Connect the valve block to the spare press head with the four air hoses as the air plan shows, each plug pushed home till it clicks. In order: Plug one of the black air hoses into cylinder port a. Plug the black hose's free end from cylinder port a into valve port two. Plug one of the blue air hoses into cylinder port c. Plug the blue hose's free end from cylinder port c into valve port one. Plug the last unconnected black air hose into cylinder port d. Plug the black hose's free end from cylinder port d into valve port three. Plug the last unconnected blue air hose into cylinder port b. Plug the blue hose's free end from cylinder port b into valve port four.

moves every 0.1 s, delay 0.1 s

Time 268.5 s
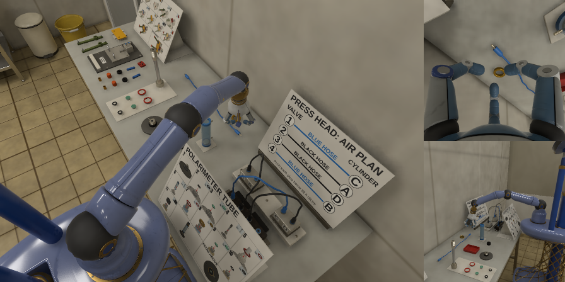C554 R531721442511598515417501556038t500473633i523514632m476513633e484632365

R500534502
R499524500
R500513500
hold
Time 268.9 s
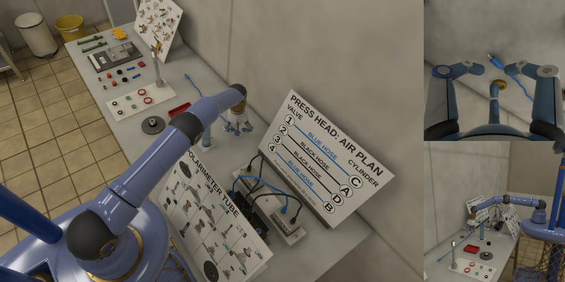C554 R530734443511598516417500556038t500473633i523514632m476513633e484643367

hold
hold
hold
R500509501500495498500
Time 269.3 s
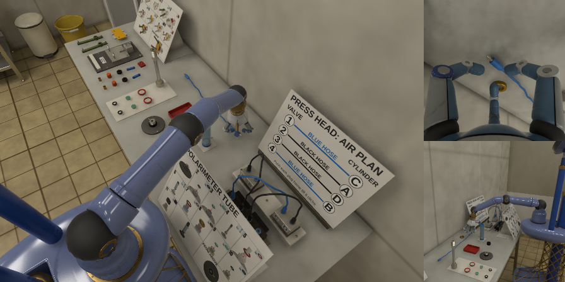C554 R531735443512598516417500556038t500473633i523514632m476513633e484644367

R500518501500491497500
R501518501500493498500
R501513500
R500507500
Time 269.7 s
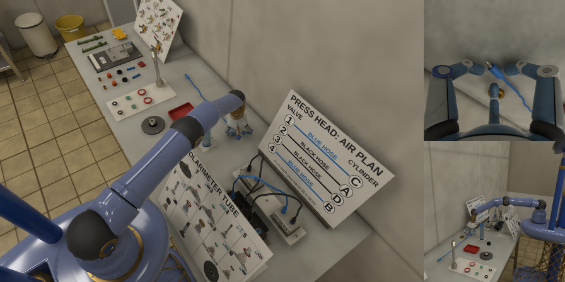C554 R531741443513598517413503549038t500473633i523514632m476513633e484648368

R500502500500500500500
hold
Rt500503500i499499501m503499500
R500501500t500508500i494496501m508496500
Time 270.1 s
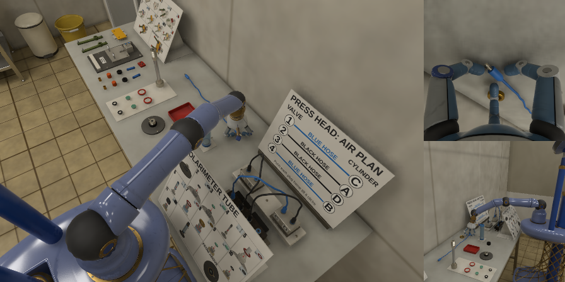C554 R531742443513598517413503549038t500473633i523514632m476513633e484650368

Rt500512500i490494501m511494500
Rt500511500i490494501
Rt500502498i496497497m505497496
Rt500505494i491494491m510494491
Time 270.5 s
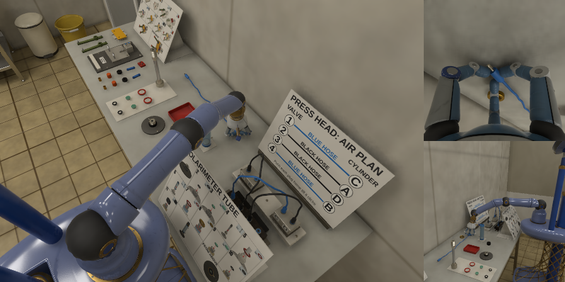C554 R531742443513598517413503549018t500484633i515509633m486508633e484650368

Rt500510491i484490485m516491486
Rt500512491i483490485m516492487
Rt500513492i481488486m517495489
R500500500t500511494i483487487m515499492
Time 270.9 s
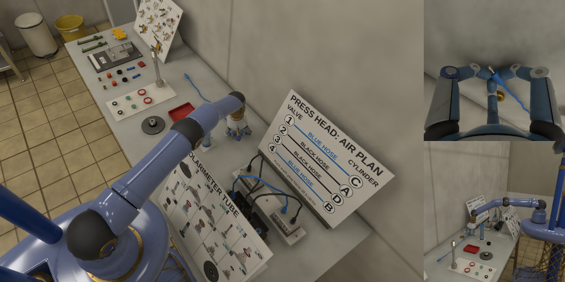C554 R531742443513598517413503549011t500486629i513511629m489500628e484650368

R500501500i486485489m514502493
R500501500t500508496i489484490m513504494
R500501500t500506496i491484491m511506495
Rt500504497i493484492m510507496
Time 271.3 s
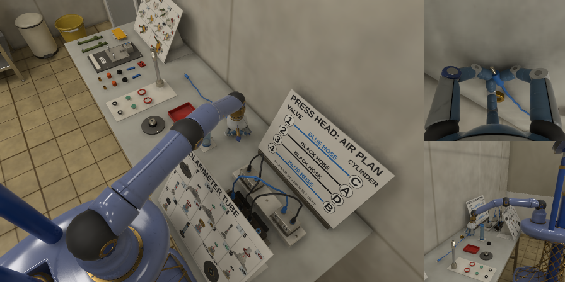C554 R531743443513598517413503549010t500488630i511512630m490499629e484650368

R500500500t500503498i495485494m508509498
R500497500t500503498i495485494m507510498
R500495500t500503498i495486494m507510499
R500491500t500503498m506508498
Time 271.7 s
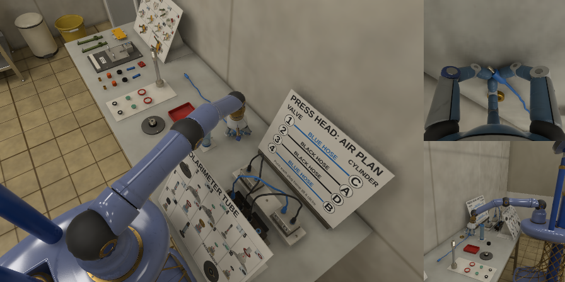C554 R531742443513598517413503549012t500486630i516508632m490504630e484650368

R500490500t500500499i493495495m502505499
R500493500t500499500i489499495m502501499
Ri488500494
Rt500501500i487499494m504498498
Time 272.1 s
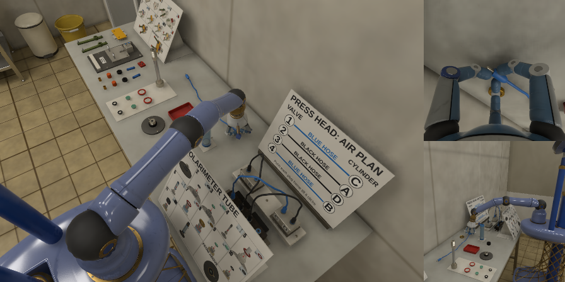C554 R531739443513598517413503549014t500486630i518503631m490508631e484647368

Rt500503498i488500494m506494494
hold
hold
Ri490497495m508498495
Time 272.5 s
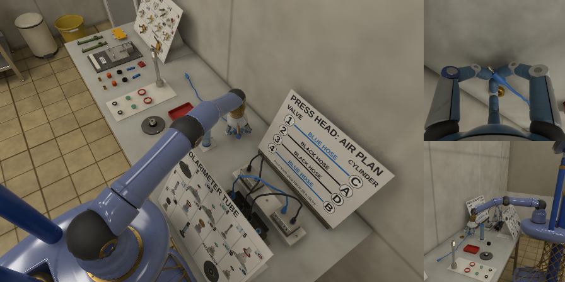C554 R531739443513598517413503549012t500487630i515505631m489504631e484647368

Rm508500495
Rm509501495
R500500497499501500500i490495494
R502500485496506502500t500503498
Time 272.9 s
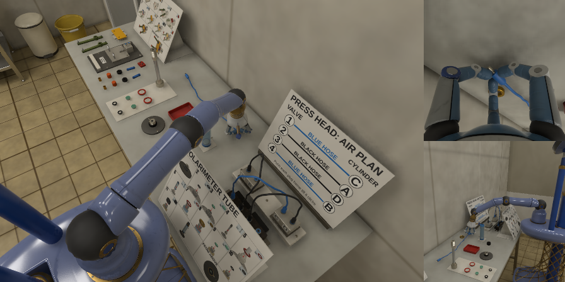C554 R531739443513598517413503549012t500487629i515506631m489504630e484647368

R505500473493512504500i490494494m509501495
R506500466491515505500i489494493m510501494
R506501464491515505500t500504498
R506501465491515504500i489494493m510502495
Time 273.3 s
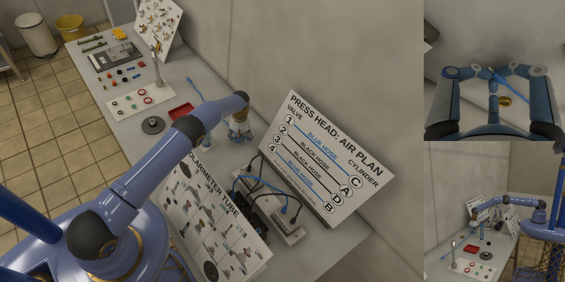C554 R533739432510599505422504563012t500487629i516505631m489504630e486645366

R507501465490515504500
R505503470492512504500t500503498m510502495
R504504475494509503500i489494493m509502495
R503506481496505502500i488498494m507497495
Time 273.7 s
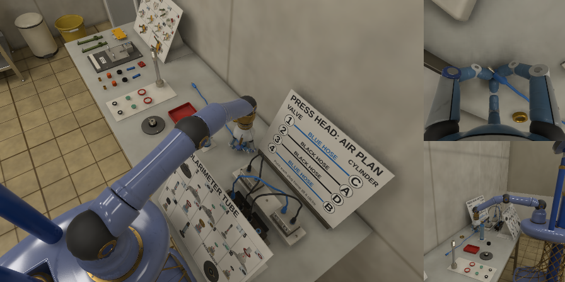C554 R536740418504600493436508576011t500487630i517505631m490505630e488643364

R501508488t500502498i489497494m506497495
R500506494t500498500i493499496m502500497
Rt500492503i501504500m494505501
Rt500487505i506507502m489509503
